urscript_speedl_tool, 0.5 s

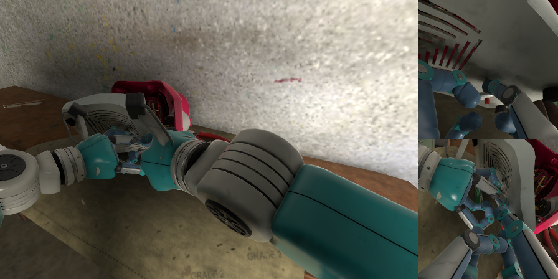R -100 194 276, -63 34 70, 77 37 52, 0, tips 0 18 108, 18 0 130, 0 27 132, -17 0 131. L -137 238 367, 66 18 73, 36 -93 -10, 6, tips 0 0 123, 19 0 91, 0 -19 91, -19 0 91. Head 26 31. Camera 327, 0 52 85, 100 0 0

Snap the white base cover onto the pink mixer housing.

speedl(in_tool([0.009, 0.005, 0.006, -0.01, 0.00, -0.02]), a=5) # right
rq_move(255) # right
set_thumb([0.000, 0.000, 0.000]) # right
set_index([0.000, 0.000, 0.000]) # right
set_middle([0.000, 0.000, 0.000]) # right
set_ring([0.001, 0.000, 0.001]) # right
speedl(in_tool([0.000, 0.000, 0.000, 0.00, 0.00, 0.00]), a=5) # left
rq_move(242) # left
set_thumb([0.000, 0.000, 0.000]) # left
set_index([0.000, 0.000, 0.000]) # left
set_middle([0.000, 0.000, 0.000]) # left
set_ring([0.000, 0.000, 0.000]) # left
set_head([0.00, 0.00])
